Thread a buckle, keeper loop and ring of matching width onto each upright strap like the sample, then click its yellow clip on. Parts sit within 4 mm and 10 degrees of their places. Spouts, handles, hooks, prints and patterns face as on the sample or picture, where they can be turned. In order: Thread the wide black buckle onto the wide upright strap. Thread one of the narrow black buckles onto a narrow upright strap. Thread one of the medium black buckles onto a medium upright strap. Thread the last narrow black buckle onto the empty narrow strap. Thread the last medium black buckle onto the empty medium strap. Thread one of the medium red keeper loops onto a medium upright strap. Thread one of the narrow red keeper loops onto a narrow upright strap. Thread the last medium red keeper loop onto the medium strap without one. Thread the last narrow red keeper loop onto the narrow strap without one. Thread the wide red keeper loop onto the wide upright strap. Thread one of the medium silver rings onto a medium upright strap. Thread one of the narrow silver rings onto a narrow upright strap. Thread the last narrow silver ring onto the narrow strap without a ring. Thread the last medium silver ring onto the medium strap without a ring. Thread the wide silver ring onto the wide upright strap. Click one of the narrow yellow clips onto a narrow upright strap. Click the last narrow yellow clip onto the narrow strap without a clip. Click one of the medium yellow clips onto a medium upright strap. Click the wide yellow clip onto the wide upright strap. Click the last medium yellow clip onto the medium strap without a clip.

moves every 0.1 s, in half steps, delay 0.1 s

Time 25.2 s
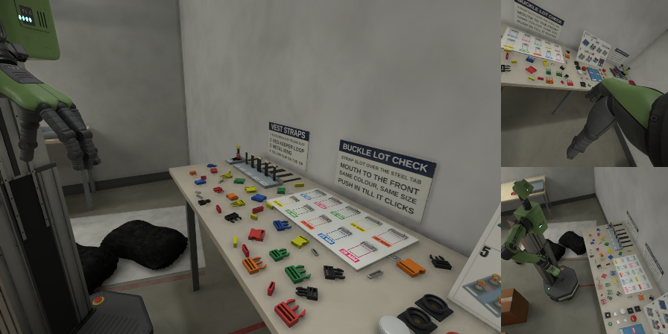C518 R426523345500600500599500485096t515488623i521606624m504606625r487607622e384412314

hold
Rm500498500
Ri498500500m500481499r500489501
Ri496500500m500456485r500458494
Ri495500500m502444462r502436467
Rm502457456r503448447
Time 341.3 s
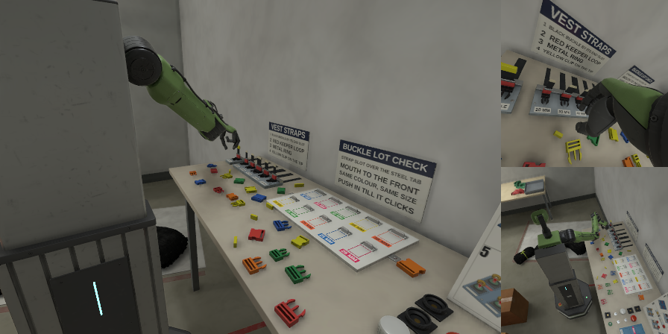C518 R475569553508600497600492501024t515528625i524566626m506566625r490540566e464532483

hold
hold
R500514500
R498530501501500502500
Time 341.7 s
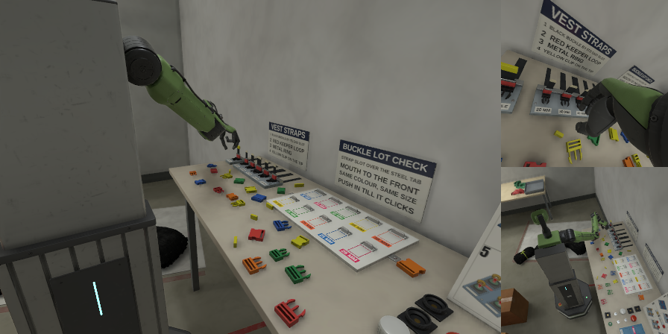C518 R475569554508600497600492501024t515528625i524566626m506566625r490540566e464532483

R498552501500502504500
R498568501501502506500
R497576499503502505500
R499574498503500505500
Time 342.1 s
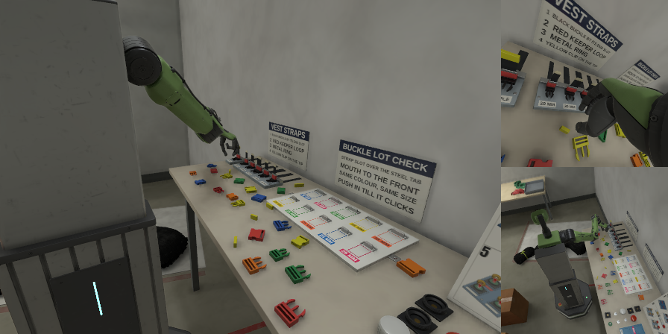C518 R475580554505600497600495500024t515528625i524566626m506566625r490540566e461535482

R500558500503498505500
R498536501
R497518499503498501500
hold
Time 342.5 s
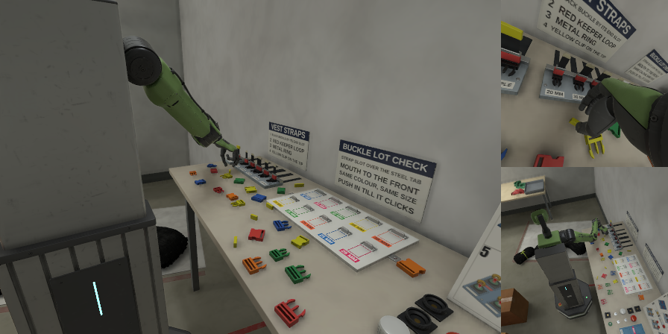C518 R474593554502600499600498500024t515528625i524566626m506566625r490540566e459538481

hold
hold
hold
R502508499
R504516498
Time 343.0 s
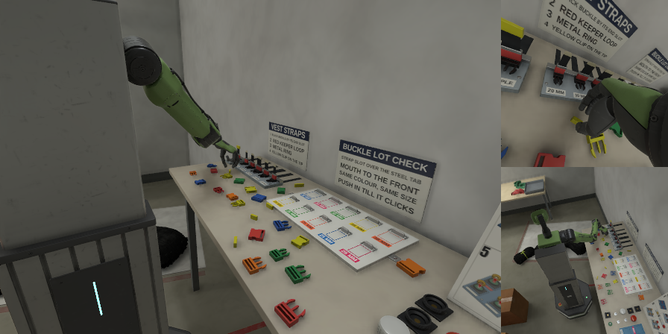C518 R474594554502600499600498501024t515528625i524566626m506566625r490540566e459538480

R502522499501500502500
R500522500501498502500
R500520500
R500516500501500502500
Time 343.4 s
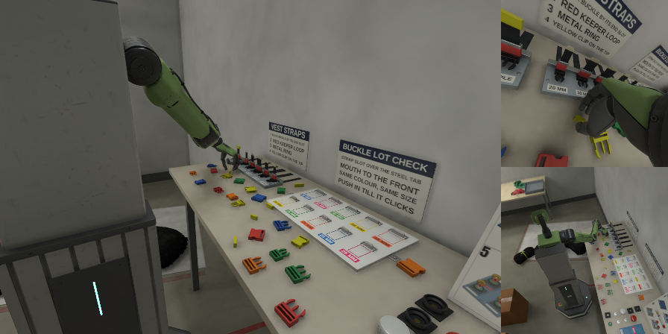C518 R475598554501600500600499501024t515528625i524566626m506566625r490540566e458539480

R500508500
hold
hold
Rt500505500i500495500m500497500
Rm500496500
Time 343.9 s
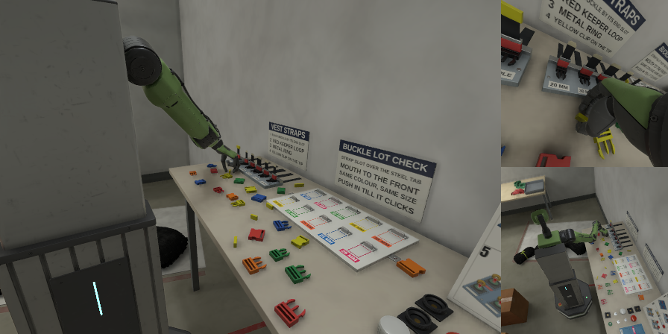C518 R475600554500600500600500501024t515528624i524566626m506566625r490540566e458539480

Rt500505500i500494500
Rt500505500i500494500m500496501
Rt500505500i500494500m500496501
Rt500505500i500494500m500495500
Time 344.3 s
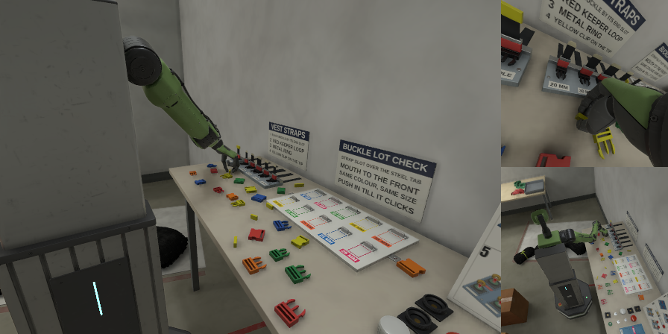C518 R475600554500600500600500501013t515533625i524560626m506562625r490540566e458539480

Rt500505500i500494500m500494500
Rt500500499i500498499m500494499
Rt501506498i499496499m500497499
Rt502515495i498493497m500495497r500500497
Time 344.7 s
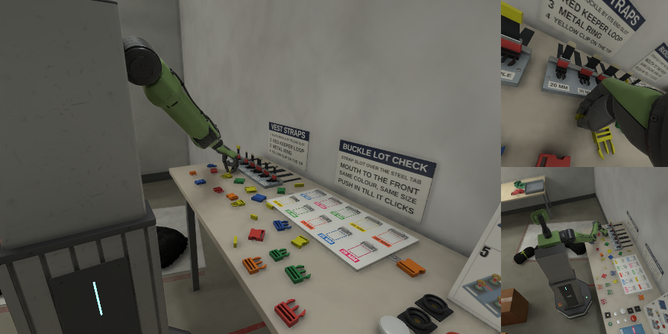C518 R475600554500600500600500501006t515535625i525555626m506557626r490540566e458539480

Rt502523491i497490496m499493495
Rt502523491i497489495m499492495r500500497
Ri497488495m499490495r500500497
Rr500500497
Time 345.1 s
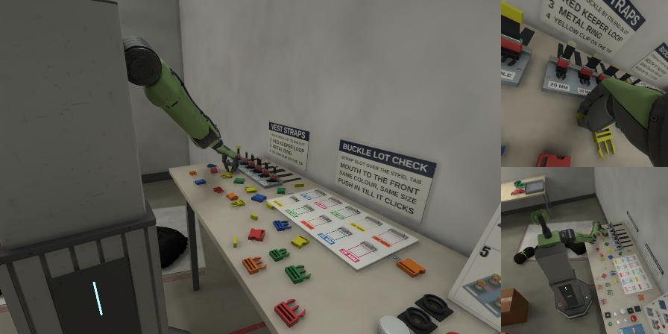C518 R475600554500600500600500501003t515538624i524555626m506557625r490540563e458539480

Rr500500497
Rr500500497
hold
R499498498m500491496r500501497
